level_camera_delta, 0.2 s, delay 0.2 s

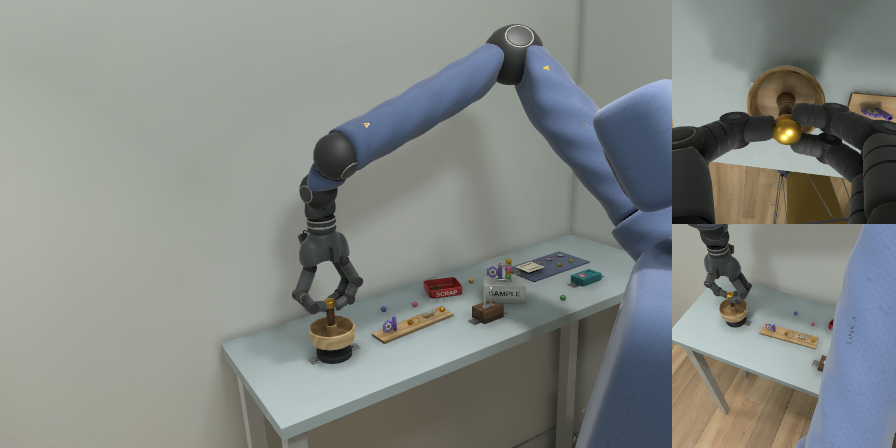R -60 542 1103, -1 100 0, 84 0 55, 12, tips 0 -18 157, 15 16 159, -15 17 159. Camera 1505, -3 30 95, 100 8 0

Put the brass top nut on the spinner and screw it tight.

R500499502499592500488t500520487i500481490m500483491
